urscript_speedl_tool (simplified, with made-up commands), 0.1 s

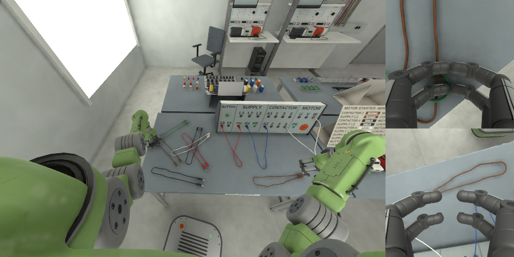R 555 606 229, 0 100 0, -97 0 25, 19, tips 18 -18 131, 18 18 131, -18 18 130, -18 -17 131. L -279 802 509, 16 97 -16, -72 0 -69, 0, tips 18 6 131, 18 -7 131, -18 -7 131, -18 8 131. Base. Head 14 50. Camera 1655, 0 77 64, 100 0 0

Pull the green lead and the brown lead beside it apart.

right: speedl(in_tool([0.000, 0.000, 0.000, 0.00, 0.00, 0.00]), a=5)
right: rq_move(216)
right: set_thumb([0.000, 0.000, 0.000])
right: set_index([0.000, 0.000, 0.000])
right: set_middle([0.000, 0.000, 0.000])
right: set_ring([0.000, 0.000, 0.000])
left: speedl(in_tool([0.014, 0.000, -0.062, 0.00, 0.00, 0.00]), a=5)
left: rq_move(255)
left: set_thumb([0.000, -0.011, -0.002])
left: set_index([0.000, 0.013, -0.001])
left: set_middle([0.000, 0.000, 0.000])
left: set_ring([0.000, -0.014, -0.001])
set_base([0.000, 0.000, 0.00])
set_head([0.00, 0.00])
